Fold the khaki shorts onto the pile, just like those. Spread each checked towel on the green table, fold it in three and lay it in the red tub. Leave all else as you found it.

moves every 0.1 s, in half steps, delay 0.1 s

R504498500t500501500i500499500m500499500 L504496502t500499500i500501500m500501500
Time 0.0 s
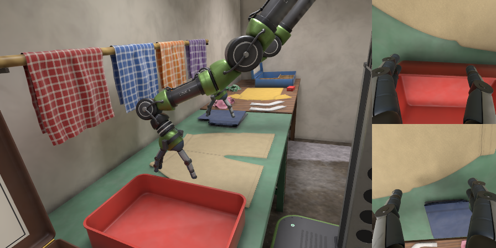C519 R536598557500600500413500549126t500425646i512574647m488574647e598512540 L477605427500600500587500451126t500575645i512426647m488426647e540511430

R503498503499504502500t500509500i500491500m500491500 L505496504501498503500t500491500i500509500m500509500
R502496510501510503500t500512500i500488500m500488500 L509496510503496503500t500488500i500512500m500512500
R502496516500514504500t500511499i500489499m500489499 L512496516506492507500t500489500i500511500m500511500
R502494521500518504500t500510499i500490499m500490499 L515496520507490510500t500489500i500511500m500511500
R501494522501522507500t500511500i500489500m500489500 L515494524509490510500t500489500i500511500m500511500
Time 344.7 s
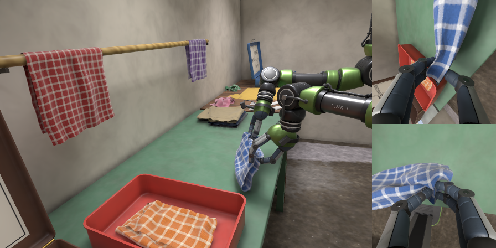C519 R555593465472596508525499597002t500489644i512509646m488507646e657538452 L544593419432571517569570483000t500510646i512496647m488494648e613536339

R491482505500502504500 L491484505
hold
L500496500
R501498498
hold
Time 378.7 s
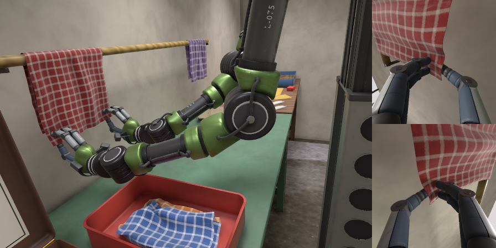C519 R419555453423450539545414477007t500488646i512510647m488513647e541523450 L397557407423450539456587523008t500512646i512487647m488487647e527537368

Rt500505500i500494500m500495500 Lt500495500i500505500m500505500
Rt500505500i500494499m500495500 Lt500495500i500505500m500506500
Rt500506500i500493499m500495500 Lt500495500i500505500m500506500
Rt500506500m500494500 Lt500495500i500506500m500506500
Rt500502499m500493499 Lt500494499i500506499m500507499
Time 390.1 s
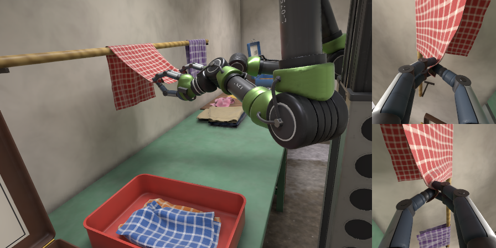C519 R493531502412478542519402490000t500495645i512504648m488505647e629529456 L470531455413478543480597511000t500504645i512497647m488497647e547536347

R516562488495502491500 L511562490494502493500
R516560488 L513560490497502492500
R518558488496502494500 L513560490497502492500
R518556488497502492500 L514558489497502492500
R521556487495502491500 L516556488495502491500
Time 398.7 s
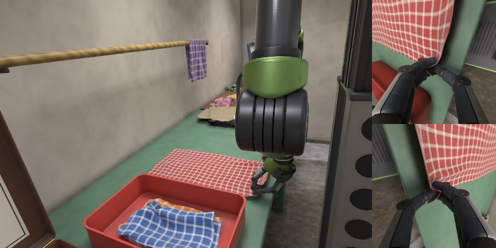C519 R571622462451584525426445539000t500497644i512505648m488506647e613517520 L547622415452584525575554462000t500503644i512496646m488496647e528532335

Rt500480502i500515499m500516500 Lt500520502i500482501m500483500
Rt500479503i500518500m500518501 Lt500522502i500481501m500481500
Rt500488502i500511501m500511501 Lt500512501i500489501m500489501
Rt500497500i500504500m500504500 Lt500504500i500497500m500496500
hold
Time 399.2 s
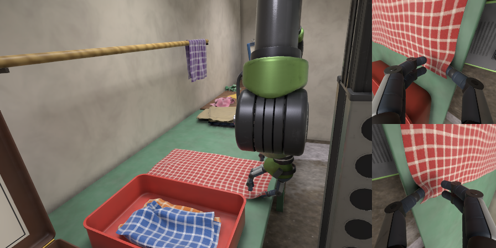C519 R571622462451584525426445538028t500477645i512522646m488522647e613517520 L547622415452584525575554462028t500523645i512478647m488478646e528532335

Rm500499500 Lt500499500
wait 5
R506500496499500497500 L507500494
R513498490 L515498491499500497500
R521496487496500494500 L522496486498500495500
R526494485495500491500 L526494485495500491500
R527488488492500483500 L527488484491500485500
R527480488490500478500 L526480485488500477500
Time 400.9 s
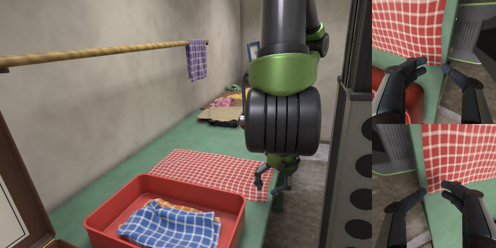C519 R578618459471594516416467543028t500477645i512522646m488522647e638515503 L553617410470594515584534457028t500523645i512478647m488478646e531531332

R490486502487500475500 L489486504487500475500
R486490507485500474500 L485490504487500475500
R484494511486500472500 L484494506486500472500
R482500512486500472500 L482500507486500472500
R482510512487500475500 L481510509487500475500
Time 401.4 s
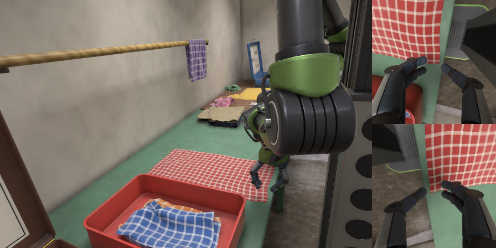C519 R576616459488599506412486545028t500477645i512522646m488522647e645520469 L551616411488599506588514455028t500523645i512478647m488478646e541532333

R483514510489500480500 L482514507491500481500
R490514509 L487514505494500489500
hold
hold
hold
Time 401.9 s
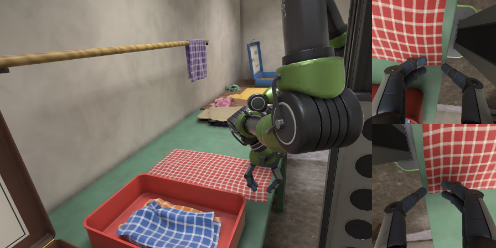C519 R574618461496600502411496545028t500477645i512522646m488522647e638525462 L549618412497600502589504454028t500523645i512478647m488478646e545534338

hold
R501512503499500497500 L503512503498500499500
R501524507498500495500 L504524506497500497500
R502534510 L505534509496500494500
R502536510498502495500 L505536509496500494500
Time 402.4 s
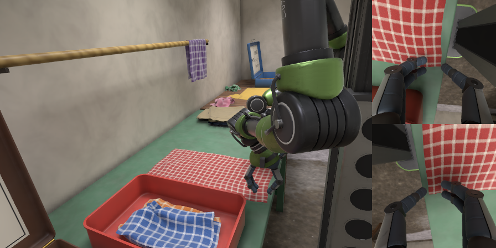C519 R575621462498600501411498545028t500477645i512522646m488522647e636526460 L550621412498600501589502454028t500523645i512478647m488478646e545534340

R502528505 L503528508
R501516503
R502506501499500497500
hold
hold
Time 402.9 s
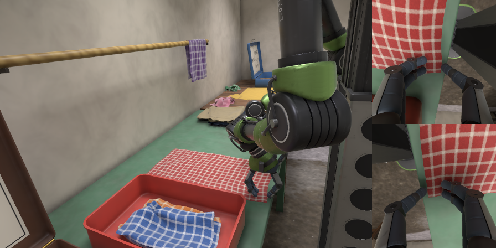C519 R575624462500600500411500546028t500477645i512522646m488522647e634527458 L550624413500600500589500454028t500523645i512478647m488478646e545535343

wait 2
R500500500 L501502498
R500502500 L501504498
R500504500
R500504500 L500506500
R500504500
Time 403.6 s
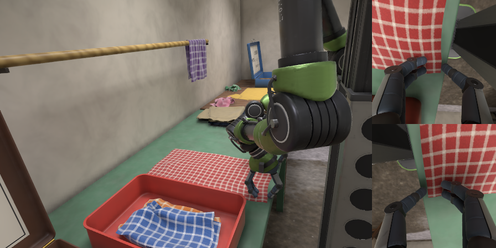C519 R575625462501600500411501546028t500477645i512522646m488522647e633527458 L550625413500600500589500454028t500523645i512478647m488478646e544535343

R500504500 L500506500
R500506500 L500506500
L500506500
R500504500
hold
Lm500500501
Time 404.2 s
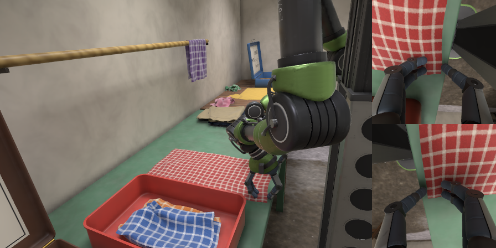C519 R575626462500600500411500546028t500477645i512522646m488522646e633527458 L550626414499600500589501454027t500523645i512478646m488479646e544535343

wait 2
R500502500t500504500i500496500m500496500 L498504499t500496501i500504501m500504501
R497502501 L496504500t500496500
R494502504t500504500i500496500m500496500 L493504501t500495500i500505500m500504500
R491502505t500504500i500496500m500496500 L492504503t500494500i500506500m500505500
R491502505t500504500i500496500 L492504503t500495500i500505500m500505500
R489502504t500504501i500496501m500497501 L489504504t500495500i500505500
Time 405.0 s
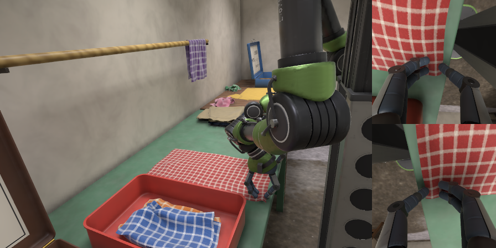C519 R574626463500600500411500546015t500483645i512515646m488515646e632528458 L549626414500600500589500454014t500516646i512485647m488485646e545535344

R489502504t500504500i500497501m500497501 L489504504t500495500i500505500m500504500
R489502506t500505500i500496501m500497501 L489504504t500495500i500505500m500504500
R489504506t500506499i500496500m500496500 L489504504t500495500i500505500m500504501
R489504506t500505500i500496500m500496500 L487504505t500494500i500505500m500504501
R489502504t500505500i500496500m500496500 Lt500495500i500505500m500504500
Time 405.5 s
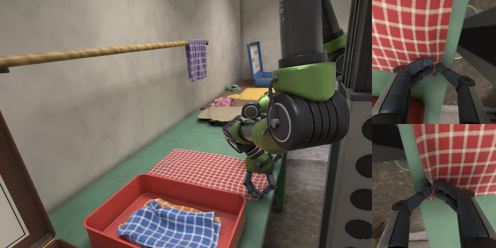C519 R572626464501600500411501546002t500490645i512508646m488509646e630529458 L547626415500600500589500454000t500509646i512492646m488492646e545536345

Rt500504500i500497501m500497501 Lt500494500i500505500m500504500
R495504502t500505500i500496501m500497501 Lt500498499i500506500m500505500
Rt500502499i500495500m500496500 Li500506500
Rt500501499i500494500m500495500 Li500502499m500506500
R497504501t500502499i500498500m500494500 L498504499t500490496i500506497m500505497
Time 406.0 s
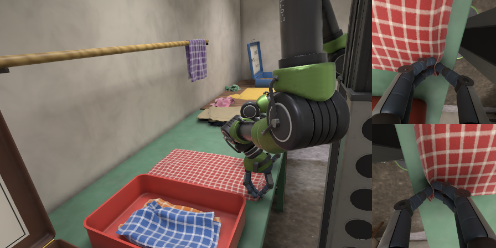C519 R571625464501600500411501546000t500488646i512504647m488505647e629529457 L546625415500600500589500454000t500511647i512495648m488495647e546536346

Ri500498499m500499499 Lt500478489i500514492m500513492
Rt500516493i500490495m500491495 Lt500469481i500523487m500521487
Rt500527486i500481490m500483490 Lt500467479i500525485m500524486
Rt500533479i500475485m500476486 Lt500469480i500524486m500523487
Lt500471481
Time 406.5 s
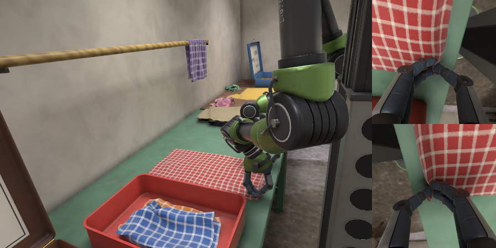C519 R571626464501600500411501546000t500489646i512503647m488505646e629529457 L546626415500600500589500454000t500506644i512496646m488497645e545536346

hold
Rt500529482
Ri500477487
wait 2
R499494502503500503500 L497494501501498503500
R496486505505500509500 L492486503504498506500
R491478505506500511500 L489478506504500511500
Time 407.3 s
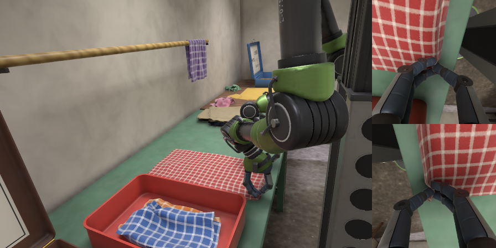C519 R571625465500600500411500546000t500493644i512502646m488503646e630529457 L546625416499600500589501455000t500506644i512496646m488497645e546536345

R488474508507498514500 L486472507505500513500
R485470509507498514500 L484470506507500514500
R485470509508498517500 L483468508509500515500
R483468510508500517500 L481468509508500517500
R482466512510500517500 L480466511508500517500
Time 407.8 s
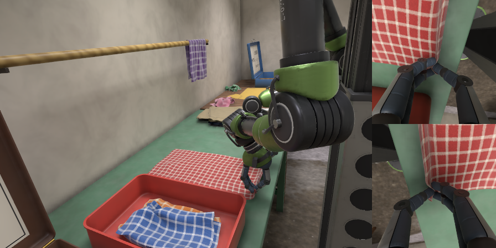C519 R568620466490599505411489545000t500493644i512502646m488503646e635526457 L543620417491599505589510455000t500506644i512496646m488497645e545535342

R479464513509500515500 L478466510508500517500
R476464514509500515500 L475464511507500514500
R476462514507500514500 L473464512507500514500
R474460515507500514500 L472462514507500514500
R470460518507500514500 L469462515507500514500
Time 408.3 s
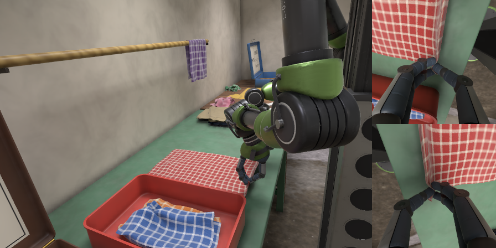C519 R563613469480597510413478544000t500493644i512502646m488503646e638524457 L538613420481598510587522456000t500506644i512496646m488497645e545534339

R469460517507500514500 L469460517507500514500
R468460519507500514500 L466460518507500514500
R465460520507500514500 L464460517507500514500
R464460521507500514500 L461462518507500514500
R462460521508500512500 L461462518507500514500
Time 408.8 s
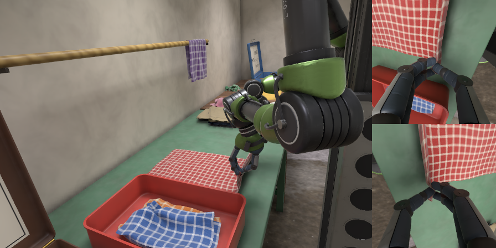C519 R556605472471595514416468543000t500493644i512502646m488503646e639524456 L532605423472595514585532457000t500506644i512496646m488497645e546534339

R462460522508500512500 L458462521505500513500
R459460523507500510500 L457460523504500511500
R456460526505500509500 L455460524504500511500
R455462528505500509500 L454462525505500509500
R453466527505500509500 L452466525505500509500
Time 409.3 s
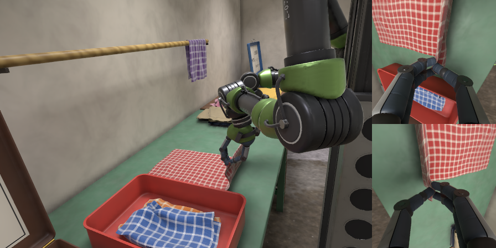C519 R548597477464592518419460542000t500493644i512502646m488503646e636525454 L523597428465592518582540458000t500506644i512496646m488498645e547535342

R453472527505500509500 L452474525505500509500
R451484526 L450484524
R450494528501500503500 L449496526501500503500
R450508528499498497500 L449508526497500497500
R450518528498500495500 L447518527496498494500
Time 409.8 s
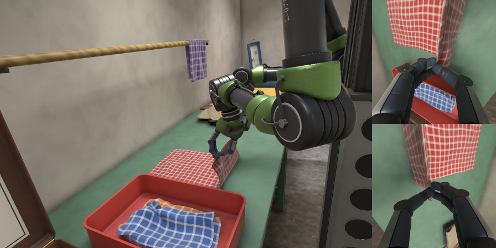C519 R539593482460590520420456541000t500493644i512502646m488503646e628529454 L514593433461590520580544459000t500506644i512496646m488498645e548536348

R450526528497500492500 L447528525494498493500
R450532528497500492500 L449534526494500493500
R453534527496500489500 L452536525495500491500
R456536526496500489500 L455536524495500491500
R457536523496500489500 L458536521495500491500
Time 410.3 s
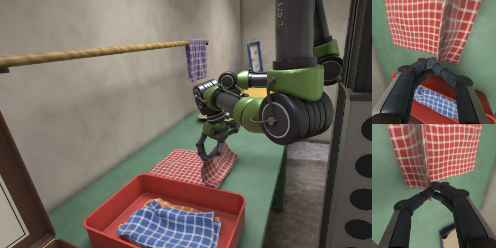C519 R529599487465592518418461542000t500493644i512502646m488503646e614535457 L504599438466593517583538458000t500506644i512496646m488498645e545538359

R460536522494500489500 L461538520496500489500
R462538521494500489500 L463540519496500489500
R465540520494500489500 L464540517494500489500
R468540519494500489500 L467540516494500489500
R470540518496500489500 L468540514494500489500
